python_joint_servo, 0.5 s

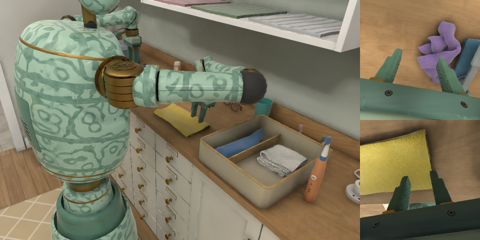R joints 102 40 -101 117 -116 86 48, 431 -122 71, -1 14 -99, 5 -99 -14, 34. L joints 98 78 -79 112 136 -122 71, 426 403 160, 0 -1 -100, 9 100 -1, 60. Torso joints 278. Base. Camera -200 -855 600, 52 70 -49, 81 -58 3
right.servo_j([1.780, 0.703, -1.765, 2.042, -2.023, 1.506, 0.844])
right.gripper.move(0.034)
left.servo_j([1.702, 1.363, -1.371, 1.958, 2.367, -2.126, 1.245])
left.gripper.move(0.060)
torso.move(0.278)
base.move(0.000, 0.000, 0.000)

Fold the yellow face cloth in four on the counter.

right.servo_j([1.696, 0.701, -1.801, 2.032, -2.098, 1.440, 0.886])
